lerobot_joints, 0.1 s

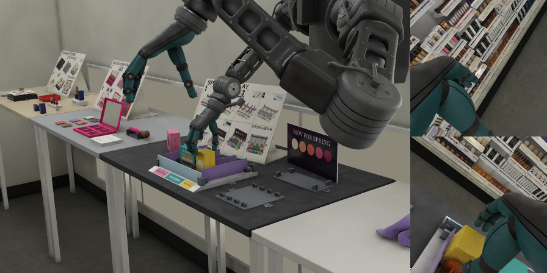R joints 79 99 -124 119 62 -14 2, 345 -412 114, 2 -3 -100, 87 49 0, 61, tips 15 9 124, 23 85 126, 6 85 125, -10 40 66. L joints 32 61 -11 132 58 -98 42, 461 302 433, 0 0 -100, -100 0 0, 96, tips 15 12 123, 21 -106 124, 4 -106 125, -12 -107 122. Torso joints 531. Base. Camera 440 1359 617, -5 -97 -25, -100 7 -4
{"right_j1.pos": 78.7, "right_j2.pos": 98.8, "right_j3.pos": -124.0, "right_j4.pos": 119.1, "right_j5.pos": 61.8, "right_j6.pos": -13.6, "right_j7.pos": 2.0, "right_grip.pos": 64, "right_thumb_x.pos": 15.1, "right_thumb_y.pos": 8.7, "right_thumb_z.pos": 124.4, "right_index_x.pos": 23.3, "right_index_y.pos": 85.0, "right_index_z.pos": 125.7, "right_middle_x.pos": 6.3, "right_middle_y.pos": 84.5, "right_middle_z.pos": 125.1, "right_ring_x.pos": -9.9, "right_ring_y.pos": 40.4, "right_ring_z.pos": 66.0, "left_j1.pos": 32.5, "left_j2.pos": 61.4, "left_j3.pos": -11.4, "left_j4.pos": 132.1, "left_j5.pos": 58.2, "left_j6.pos": -97.7, "left_j7.pos": 41.7, "left_grip.pos": 100, "left_thumb_x.pos": 15.1, "left_thumb_y.pos": 12.0, "left_thumb_z.pos": 123.1, "left_index_x.pos": 21.1, "left_index_y.pos": -105.7, "left_index_z.pos": 124.2, "left_middle_x.pos": 4.0, "left_middle_y.pos": -106.2, "left_middle_z.pos": 125.3, "left_ring_x.pos": -12.5, "left_ring_y.pos": -106.9, "left_ring_z.pos": 121.5, "t1.pos": 530.9, "forward.pos": 0.0, "left.pos": 0.0, "turn_left.pos": 0.0}

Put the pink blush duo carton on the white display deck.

{"right_j1.pos": 76.0, "right_j2.pos": 101.9, "right_j3.pos": -117.9, "right_j4.pos": 117.6, "right_j5.pos": 72.5, "right_j6.pos": -15.0, "right_j7.pos": -9.1, "right_grip.pos": 64, "right_thumb_x.pos": 15.2, "right_thumb_y.pos": 7.8, "right_thumb_z.pos": 124.4, "right_index_x.pos": 23.3, "right_index_y.pos": 85.7, "right_index_z.pos": 125.6, "right_middle_x.pos": 6.2, "right_middle_y.pos": 85.1, "right_middle_z.pos": 125.1, "right_ring_x.pos": -9.9, "right_ring_y.pos": 40.4, "right_ring_z.pos": 65.3, "left_j1.pos": 32.5, "left_j2.pos": 61.3, "left_j3.pos": -11.5, "left_j4.pos": 132.1, "left_j5.pos": 58.2, "left_j6.pos": -97.7, "left_j7.pos": 41.7, "left_grip.pos": 100, "left_thumb_x.pos": 15.1, "left_thumb_y.pos": 12.0, "left_thumb_z.pos": 123.1, "left_index_x.pos": 21.1, "left_index_y.pos": -105.7, "left_index_z.pos": 124.2, "left_middle_x.pos": 4.0, "left_middle_y.pos": -106.2, "left_middle_z.pos": 125.3, "left_ring_x.pos": -12.5, "left_ring_y.pos": -106.9, "left_ring_z.pos": 121.5, "t1.pos": 530.9, "forward.pos": 0.0, "left.pos": 0.0, "turn_left.pos": 0.0}
